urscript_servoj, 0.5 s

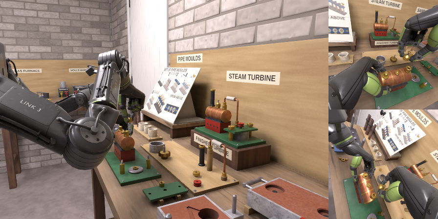R joints 55 19 -45 110 47 -94 23, 473 -13 1013, 0 1 -100, 76 64 1, 5, tips 15 33 124, 15 62 125, 7 45 63, -10 43 56, -22 42 51. L joints 25 38 -36 121 40 -58 68, 458 56 939, 1 -69 -72, -100 -1 0, 44, tips 16 -16 125, 21 -74 126, 4 -76 126, -12 -69 122, -27 -71 109. Torso joints 440. Camera 252 -819 1196, 40 90 -18, 91 -41 -1
servoj([0.9617, 0.3285, -0.7800, 1.9277, 0.8175, -1.6336, 0.3928]) # right
rq_move(241) # right
set_thumb([0.015, 0.033, 0.124]) # right
set_index([0.015, 0.062, 0.125]) # right
set_middle([0.007, 0.045, 0.063]) # right
set_ring([-0.010, 0.043, 0.056]) # right
set_little([-0.022, 0.042, 0.051]) # right
servoj([0.4386, 0.6604, -0.6359, 2.1130, 0.7029, -1.0128, 1.1813]) # left
rq_move(139) # left
set_thumb([0.016, -0.016, 0.125]) # left
set_index([0.021, -0.074, 0.126]) # left
set_middle([0.004, -0.076, 0.126]) # left
set_ring([-0.012, -0.069, 0.122]) # left
set_little([-0.027, -0.071, 0.109]) # left
set_torso([0.440])

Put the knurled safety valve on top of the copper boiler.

servoj([0.9157, 0.2958, -0.8341, 1.9379, 0.8006, -1.5756, 0.3518]) # right
rq_move(255) # right
set_thumb([0.016, 0.041, 0.122]) # right
set_index([0.017, 0.054, 0.123]) # right
set_little([-0.021, 0.041, 0.052]) # right
servoj([0.4376, 0.6611, -0.6355, 2.1136, 0.7025, -1.0127, 1.1815]) # left
rq_move(179) # left
set_thumb([0.015, -0.030, 0.122]) # left
set_index([0.021, -0.067, 0.125]) # left
set_middle([0.005, -0.070, 0.125]) # left
set_ring([-0.012, -0.068, 0.122]) # left
